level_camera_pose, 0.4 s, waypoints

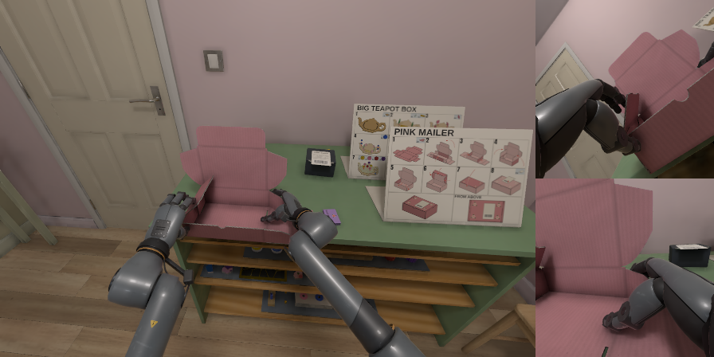R 5 496 546, -68 64 36, 19 -32 93, 72, tips 27 5 124, 28 94 124, 6 92 124, -16 86 121. L -222 429 448, 1 57 82, -10 82 -57, 61, tips 16 -5 124, 27 -83 125, 6 -82 125, -15 -78 121. Base. Camera 1321, 0 57 82, 100 0 0
R501624386432564536519468593072t500500500i500500500m500500500r500500500 L444607362501557582490582443061t500500500i500500500m500500500r500500500 B500500500

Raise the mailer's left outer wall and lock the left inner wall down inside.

R501627387434565537518466592075t490497499i500497500 L447610363496561579463573442060t500499500
